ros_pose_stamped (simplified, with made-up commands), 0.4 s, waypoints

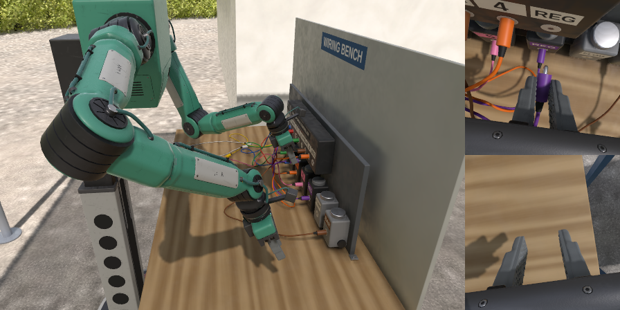R 430 -454 174, 42 0 -91, 0 -100 0, 36. L 560 -55 218, 42 1 -91, 0 -100 -1, 14. Base. Camera 280 -1105 755, 6 90 -44, 100 -7 -2
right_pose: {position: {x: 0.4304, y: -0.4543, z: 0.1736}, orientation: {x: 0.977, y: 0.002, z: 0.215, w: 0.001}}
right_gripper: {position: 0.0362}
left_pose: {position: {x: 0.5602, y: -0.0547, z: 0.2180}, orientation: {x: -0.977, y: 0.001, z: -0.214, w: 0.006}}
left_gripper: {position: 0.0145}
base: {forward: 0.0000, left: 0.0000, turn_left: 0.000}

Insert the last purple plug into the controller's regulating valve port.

right_pose: {position: {x: 0.4308, y: -0.4536, z: 0.1737}, orientation: {x: 0.977, y: 0.003, z: 0.215, w: 0.001}}
left_pose: {position: {x: 0.5855, y: -0.0534, z: 0.2098}, orientation: {x: -0.976, y: -0.005, z: -0.217, w: 0.006}}
left_gripper: {position: 0.0000}
